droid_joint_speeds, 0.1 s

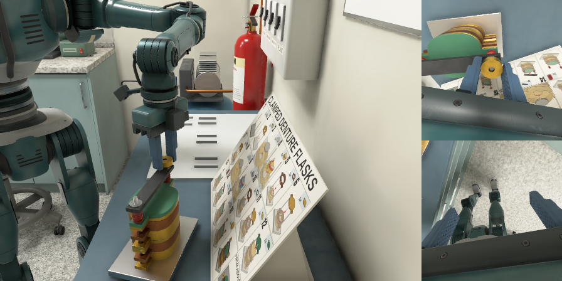R joints 119 47 -94 114 -65 98 -112, 377 -176 1225, 0 0 -100, 0 -100 0, 110. L joints 84 35 -90 86 -95 86 -113, 517 167 1017, 1 0 -100, -26 97 0, 31. Torso joints 501. Base. Camera 1038 -150 1347, -69 58 -43, 65 76 0

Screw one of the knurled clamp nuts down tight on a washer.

[0.00, 0.00, 0.00, 0.01, 0.00, 0.00, 0.00, 0.00, 0.01, 0.03, -0.01, 0.03, 0.00, -0.04, -2.15, 1.00, 0.001, 0.000, 0.000, 0.00]
